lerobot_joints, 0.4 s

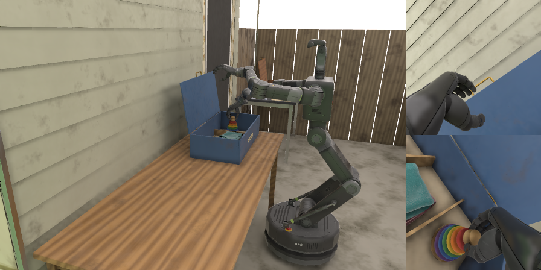R joints 82 34 -92 85 54 -58 40, 599 -155 918, 3 -15 -99, 95 31 -2, 31, tips 15 25 124, 20 70 126, 4 70 125, -12 64 122, -27 66 109. L joints 100 28 -82 95 14 -70 78, 656 74 1273, 79 0 -61, -61 0 -79, 50, tips 15 -14 125, 21 -79 125, 4 -79 125, -13 -80 121, -27 -82 109. Torso joints 321. Base. Camera -21 2176 1572, 33 -89 -31, -94 -35 1
{"right_j1.pos": 82.4, "right_j2.pos": 34.5, "right_j3.pos": -92.2, "right_j4.pos": 84.9, "right_j5.pos": 53.6, "right_j6.pos": -58.0, "right_j7.pos": 40.3, "right_grip.pos": 32, "right_thumb_x.pos": 15.5, "right_thumb_y.pos": 24.5, "right_thumb_z.pos": 124.4, "right_index_x.pos": 20.2, "right_index_y.pos": 69.8, "right_index_z.pos": 125.6, "right_middle_x.pos": 4.0, "right_middle_y.pos": 70.3, "right_middle_z.pos": 125.3, "right_ring_x.pos": -12.0, "right_ring_y.pos": 63.5, "right_ring_z.pos": 121.6, "right_little_x.pos": -27.1, "right_little_y.pos": 65.9, "right_little_z.pos": 109.4, "left_j1.pos": 99.8, "left_j2.pos": 27.8, "left_j3.pos": -82.2, "left_j4.pos": 95.3, "left_j5.pos": 13.9, "left_j6.pos": -69.6, "left_j7.pos": 77.7, "left_grip.pos": 52, "left_thumb_x.pos": 15.1, "left_thumb_y.pos": -14.4, "left_thumb_z.pos": 124.6, "left_index_x.pos": 20.9, "left_index_y.pos": -79.2, "left_index_z.pos": 125.5, "left_middle_x.pos": 4.1, "left_middle_y.pos": -79.4, "left_middle_z.pos": 125.4, "left_ring_x.pos": -12.5, "left_ring_y.pos": -80.2, "left_ring_z.pos": 121.4, "left_little_x.pos": -27.3, "left_little_y.pos": -82.1, "left_little_z.pos": 109.0, "t1.pos": 321.4, "forward.pos": 0.0, "left.pos": 0.0, "turn_left.pos": 0.0}

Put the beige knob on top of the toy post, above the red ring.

{"right_j1.pos": 81.8, "right_j2.pos": 34.3, "right_j3.pos": -92.2, "right_j4.pos": 84.4, "right_j5.pos": 53.1, "right_j6.pos": -57.4, "right_j7.pos": 40.4, "right_grip.pos": 16, "right_thumb_x.pos": 17.3, "right_thumb_y.pos": 41.4, "right_thumb_z.pos": 120.4, "right_index_x.pos": 19.8, "right_index_y.pos": 58.7, "right_index_z.pos": 123.1, "right_middle_x.pos": 4.2, "right_middle_y.pos": 65.3, "right_middle_z.pos": 124.0, "right_ring_x.pos": -12.1, "right_ring_y.pos": 63.5, "right_ring_z.pos": 121.6, "right_little_x.pos": -27.0, "right_little_y.pos": 65.9, "right_little_z.pos": 109.4, "left_j1.pos": 99.8, "left_j2.pos": 27.8, "left_j3.pos": -82.2, "left_j4.pos": 95.3, "left_j5.pos": 13.9, "left_j6.pos": -69.6, "left_j7.pos": 77.7, "left_grip.pos": 52, "left_thumb_x.pos": 15.3, "left_thumb_y.pos": -14.6, "left_thumb_z.pos": 124.6, "left_index_x.pos": 20.9, "left_index_y.pos": -78.8, "left_index_z.pos": 125.5, "left_middle_x.pos": 4.1, "left_middle_y.pos": -79.3, "left_middle_z.pos": 125.4, "left_ring_x.pos": -12.5, "left_ring_y.pos": -80.2, "left_ring_z.pos": 121.4, "left_little_x.pos": -27.3, "left_little_y.pos": -82.1, "left_little_z.pos": 109.0, "t1.pos": 321.4, "forward.pos": 0.1, "left.pos": 0.0, "turn_left.pos": 0.0}
